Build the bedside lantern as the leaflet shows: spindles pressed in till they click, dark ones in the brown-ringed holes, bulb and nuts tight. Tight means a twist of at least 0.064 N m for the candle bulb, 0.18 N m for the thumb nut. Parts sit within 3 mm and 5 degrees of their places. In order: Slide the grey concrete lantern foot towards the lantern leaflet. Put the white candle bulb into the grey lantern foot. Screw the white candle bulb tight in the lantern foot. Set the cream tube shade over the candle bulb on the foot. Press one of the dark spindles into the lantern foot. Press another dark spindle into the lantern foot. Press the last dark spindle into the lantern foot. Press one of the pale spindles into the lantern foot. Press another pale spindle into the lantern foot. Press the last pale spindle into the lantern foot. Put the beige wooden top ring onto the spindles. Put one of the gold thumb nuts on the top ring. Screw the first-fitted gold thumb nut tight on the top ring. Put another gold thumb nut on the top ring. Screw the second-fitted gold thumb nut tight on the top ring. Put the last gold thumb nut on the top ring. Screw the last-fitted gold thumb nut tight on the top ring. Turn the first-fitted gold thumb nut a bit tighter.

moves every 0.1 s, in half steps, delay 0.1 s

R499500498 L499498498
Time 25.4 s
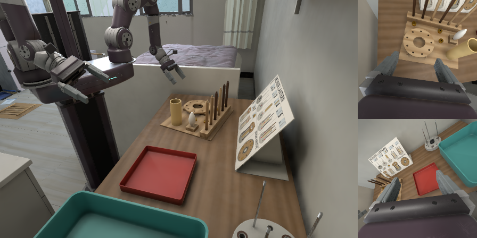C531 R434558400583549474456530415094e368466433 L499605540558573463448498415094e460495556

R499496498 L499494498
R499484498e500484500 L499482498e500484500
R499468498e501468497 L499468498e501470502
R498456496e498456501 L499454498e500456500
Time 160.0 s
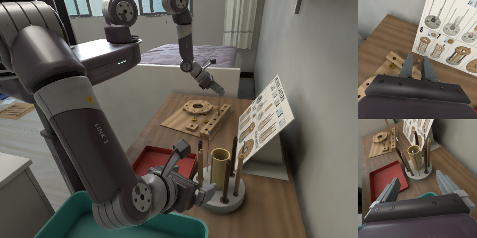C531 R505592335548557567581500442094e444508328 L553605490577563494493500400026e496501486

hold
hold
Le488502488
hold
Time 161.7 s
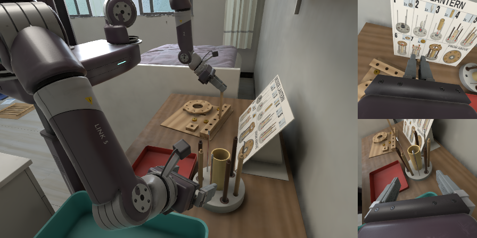C531 R505592335547557567581500442094e444508328 L550591465574564477471500404013e494487474

L478506389497536499500
L476506389497536499500
L476506389498536501500
L474504389498534501500
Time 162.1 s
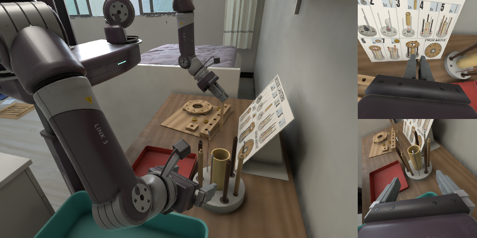C531 R505592335548557567581500442094e444508328 L546593442566564460448500414013e497488464

L472504389498534501500
L470500390499536498500
L470498390499536498500
L471494392498534501500
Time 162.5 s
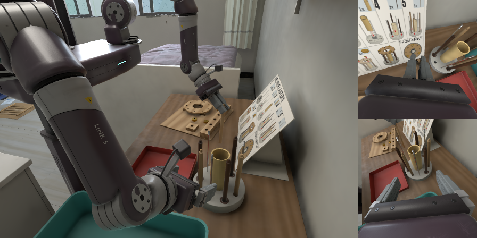C531 R505592335548557567581500442094e444508328 L541594418554564445429500430013e498489451

L472492394498532501500
L473494402498528501500
L478498411500526500500
L482508429500520500500
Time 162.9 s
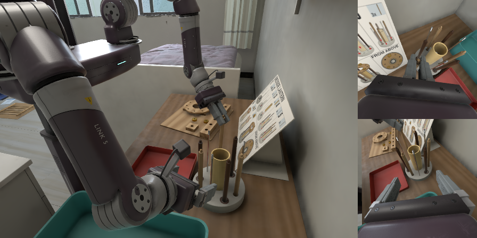C531 R505592335548557567581500442094e444508328 L536593396540564435415500447013e497489439

L487516449497514499500
L492512475497508499500
L497504493
hold
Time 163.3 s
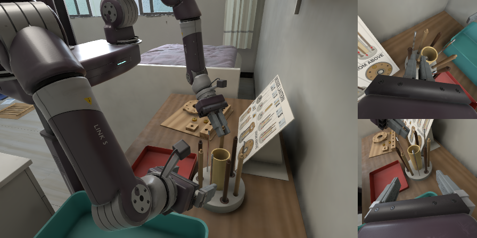C531 R505592335548557567581500442094e444508328 L533596384533564430410500457013e498493433

hold
L498500501
L499504503
L499508503
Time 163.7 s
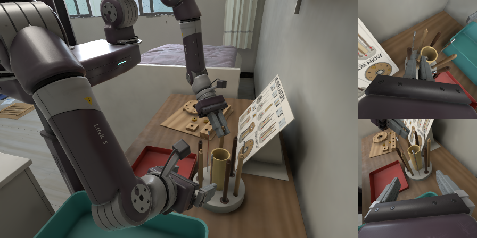C531 R505592335548557567581500442094e444508328 L533596384533564430410500457013e498493433

L498510501
L498512501
L496512502
L496508502
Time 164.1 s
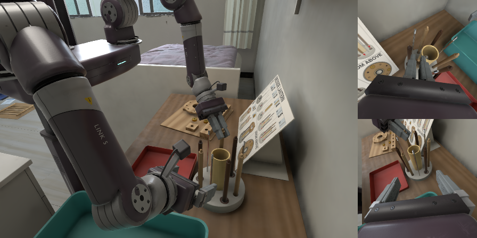C531 R505592335548557567581500442094e444508328 L533599384533564430410500457013e498495432

hold
L498500501501500502500
hold
hold
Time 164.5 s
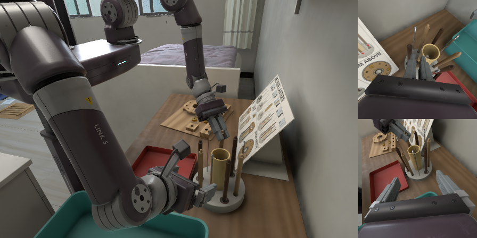C531 R505592335548557567581500442094e444508328 L533600384533564430410500457013e498496432

hold
hold
L497508504
L497516504
L498520501
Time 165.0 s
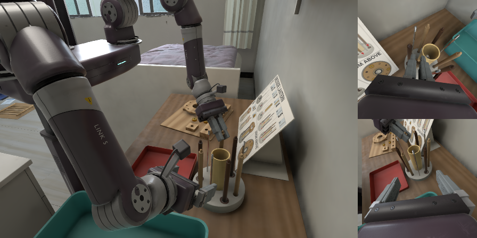C531 R505592335548557567581500442094e444508328 L533601384533564430410500457013e499497432

L498522501
L496522502
hold
hold
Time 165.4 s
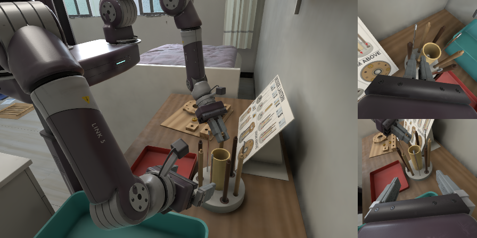C531 R505592335548557567581500442094e444508328 L533602384533562429410500457013e499499432

L496508502
L496496502
L498494501
hold
